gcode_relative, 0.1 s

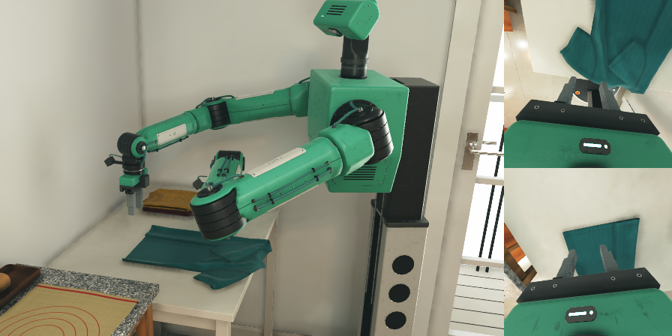R 691 -116 933, 0 0 -100, -26 -96 -1, 47. L 394 42 930, 0 0 -100, -27 -96 0, 47. Base. Camera 406 1393 1586, -5 -95 -32, -100 5 3

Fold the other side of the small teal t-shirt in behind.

T1 G91 G1 X0.5 Y3.1 Z-3.6 A0.0 B0.0 C0.0 S44.7
T2 G91 G1 X6.0 Y4.0 Z-0.8 A-1.0 B0.4 C-0.4 S45.0
